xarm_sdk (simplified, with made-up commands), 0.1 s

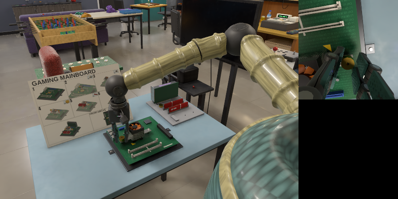R 704 21 65, 0 0 -100, 43 90 0, 27. Base. Camera 15 281 651, 75 -44 -49, -51 -86 -1
arm.set_servo_cartesian([703.9, 20.9, 65.4, 179.9, -0.2, 154.5])
arm.set_gripper_position(203)
base.move(0.0, 0.0, 0.0)

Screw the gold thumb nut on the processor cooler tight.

arm.set_servo_cartesian([704.1, 20.7, 66.1, 179.9, -0.2, 181.0])
base.move(0.2, 0.0, 0.0)
